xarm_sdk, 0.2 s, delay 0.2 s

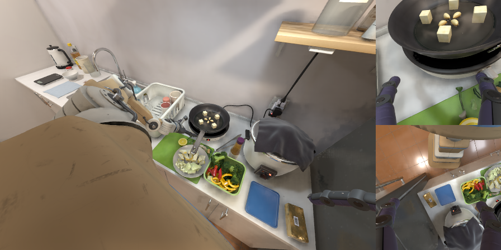R 261 -83 473, 0 0 -100, 0 100 0, 126, tips 0 -74 146, 0 74 147. L 389 525 66, 72 16 -67, 6 -98 -17, 126, tips 0 73 147, 0 -74 147. Base. Head 54 47. Camera 61 69 702, 40 55 -73, 81 -58 0
right.set_servo_cartesian([261.0, -82.7, 472.9, -179.8, -0.1, -180.0])
right.set_gripper_position(850)
right.move_thumb(0.0, -74.4, 146.1)
right.move_index(0.0, 73.7, 146.7)
left.set_servo_cartesian([389.4, 525.5, 66.4, -165.8, -46.2, -6.8])
left.set_gripper_position(850)
left.move_thumb(0.0, 72.8, 147.2)
left.move_index(0.0, -74.1, 146.7)
base.move(0.0, 0.0, 0.0)
head.move(54.4, 47.0)

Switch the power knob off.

right.set_servo_cartesian([260.5, -83.7, 473.0, -179.9, 0.0, -180.0])
right.move_index(0.0, 73.6, 146.8)
left.set_servo_cartesian([402.9, 495.9, 63.7, -165.4, -46.2, -7.0])
left.move_thumb(0.0, 74.2, 146.6)
base.move(-0.1, -0.1, 0.0)
head.move(54.4, 46.9)
